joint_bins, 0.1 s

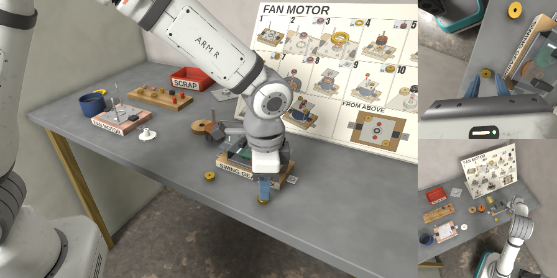R joints 84 25 111 3 42 18, 120 -495 44, 4 -4 -100, 97 -25 5, 34. Torso joints 498. Base. Camera -285 -359 461, 82 -6 -56, -12 -99 -8

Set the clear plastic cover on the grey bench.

132 120 132 144 125 151 79 128 128 128 128
